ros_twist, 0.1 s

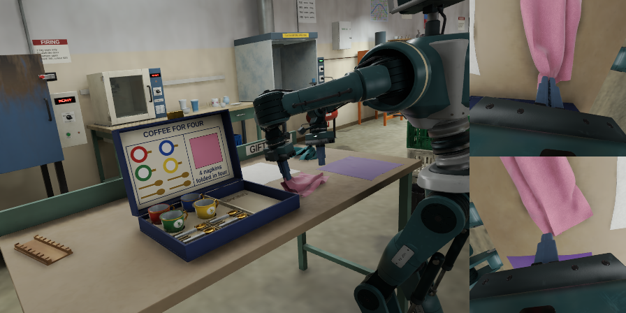R 416 14 63, -18 16 -97, 98 -2 -19, 0. L 415 229 62, -19 -15 -97, -98 1 19, 2. Base. Camera -376 1125 449, 75 -62 -24, -66 -75 -10

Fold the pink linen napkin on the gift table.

right_twist: {linear: {x: -0.044, y: 0.008, z: 0.064}, angular: {x: 0.03, y: 0.29, z: -0.02}}
right_gripper: {position: 0.000}
left_twist: {linear: {x: -0.046, y: 0.010, z: 0.056}, angular: {x: -0.04, y: 0.34, z: -0.08}}
left_gripper: {position: 0.002}
cmd_vel: {linear: {x: 0.000, y: 0.000}, angular: {z: 0.00}}
